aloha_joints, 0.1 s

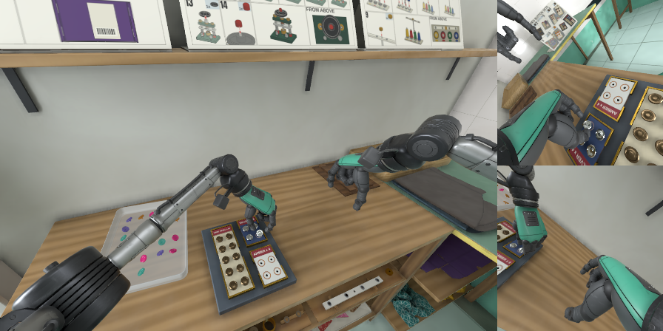R joints 52 76 -36 119 72 -69 23, 491 -288 201, 0 -1 -100, 97 26 0, 49, tips 15 3 125, 15 91 125, 6 43 74, -10 40 66, -22 39 60. L joints 64 2 -50 59 74 -82 -62, 520 -89 60, 0 0 -100, 24 97 0, 13, tips 15 -27 125, 15 -67 126, 6 -43 74, -10 -40 66, -22 -39 60. Torso joints 249. Base. Head -6 26. Camera 145 -10 522, 83 -9 -54, -10 -99 1
[1.111, 0.028, -0.878, 1.030, 1.295, -1.438, -1.086, 0.14, 0.015, -0.027, 0.125, 0.015, -0.067, 0.126, 0.006, -0.043, 0.074, -0.010, -0.040, 0.066, -0.022, -0.039, 0.060, 0.912, 1.330, -0.635, 2.078, 1.251, -1.209, 0.408, 0.51, 0.015, 0.003, 0.125, 0.015, 0.091, 0.125, 0.006, 0.043, 0.074, -0.010, 0.040, 0.066, -0.022, 0.039, 0.060, 0.249, 0.000, 0.000, 0.000, -0.105, 0.455]

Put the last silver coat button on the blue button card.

[1.095, 0.044, -0.876, 1.064, 1.279, -1.418, -1.038, 0.14, 0.015, -0.027, 0.125, 0.015, -0.067, 0.126, 0.006, -0.043, 0.073, -0.010, -0.040, 0.065, -0.021, -0.039, 0.060, 0.912, 1.330, -0.635, 2.078, 1.251, -1.210, 0.408, 0.52, 0.015, 0.003, 0.125, 0.015, 0.091, 0.125, 0.006, 0.043, 0.073, -0.010, 0.040, 0.065, -0.021, 0.039, 0.060, 0.249, 0.000, 0.000, 0.000, -0.105, 0.455]
